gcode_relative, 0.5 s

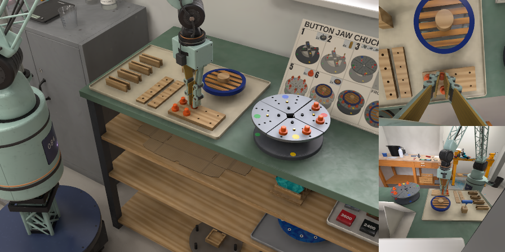R 677 67 53, 0 0 -100, 70 -71 0, 14. Base. Camera 778 -1314 1025, -7 78 -62, 100 6 -4

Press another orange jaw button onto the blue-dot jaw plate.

G91 G1 X45.6 Y-8.2 Z52.0 A0.0 B0.0 C0.0 S0.0
